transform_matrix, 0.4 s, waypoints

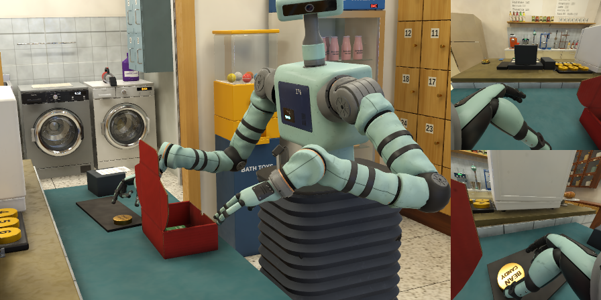R 563 -224 67, 44 46 -77, 72 -69 0, 48, tips 13 -2 105, 12 80 106, 5 37 62. L 421 326 180, 24 -66 -71, -94 -35 0, 81, tips 13 10 103, 18 -89 104, 3 -90 105. Base. Camera 874 1444 588, -35 -91 -21, -93 37 -2
right matrix: 0.535 0.719 0.444 0.563 0.554 -0.695 0.459 -0.224 0.638 0.000 -0.770 0.067; gripper: 0.048; thumb: 0.013 -0.002 0.105; index: 0.012 0.080 0.106; middle: 0.005 0.037 0.062
left matrix: 0.248 -0.938 0.243 0.421 -0.662 -0.347 -0.665 0.326 0.708 0.004 -0.707 0.180; gripper: 0.081; thumb: 0.013 0.010 0.103; index: 0.018 -0.089 0.104; middle: 0.003 -0.090 0.105
base: 0.000 0.000 0.000

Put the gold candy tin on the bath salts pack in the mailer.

right matrix: 0.534 0.719 0.445 0.578 0.554 -0.695 0.458 -0.209 0.639 0.002 -0.769 0.020; middle: 0.005 0.037 0.061
left matrix: 0.248 -0.938 0.242 0.421 -0.662 -0.347 -0.665 0.326 0.707 0.005 -0.707 0.180; middle: 0.003 -0.089 0.105
